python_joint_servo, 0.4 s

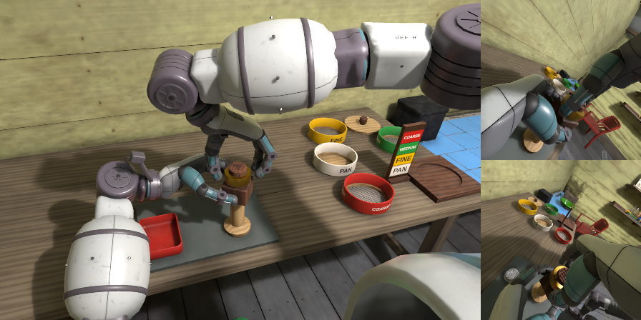R joints 133 -20 -101 69 93 -115 159, 629 312 187, 0 0 -100, 27 -96 0, 69, tips 21 14 153, 30 103 155, 6 103 155. L joints 41 36 14 99 108 -83 18, 626 318 138, -31 -91 -26, -95 32 1, 55, tips 22 -21 154, 30 -95 155, 6 -96 155. Torso joints 371. Base. Camera 50 324 622, 82 -2 -58, -2 -100 1
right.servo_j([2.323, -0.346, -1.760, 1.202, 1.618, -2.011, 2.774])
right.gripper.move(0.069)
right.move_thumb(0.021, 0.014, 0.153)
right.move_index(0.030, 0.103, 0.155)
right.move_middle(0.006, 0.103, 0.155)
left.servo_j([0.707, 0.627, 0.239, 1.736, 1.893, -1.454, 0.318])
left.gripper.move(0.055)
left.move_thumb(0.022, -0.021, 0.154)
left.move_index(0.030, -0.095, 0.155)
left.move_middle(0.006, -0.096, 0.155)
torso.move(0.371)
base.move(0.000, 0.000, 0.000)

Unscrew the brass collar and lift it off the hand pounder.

right.servo_j([2.323, -0.346, -1.760, 1.204, 1.617, -2.011, 2.773])
right.gripper.move(0.055)
right.move_thumb(0.021, 0.022, 0.153)
right.move_index(0.030, 0.095, 0.155)
right.move_middle(0.006, 0.095, 0.155)
left.gripper.move(0.037)
left.move_thumb(0.024, -0.051, 0.146)
left.move_index(0.030, -0.074, 0.150)
left.move_middle(0.006, -0.084, 0.151)
base.move(0.000, 0.000, 0.001)
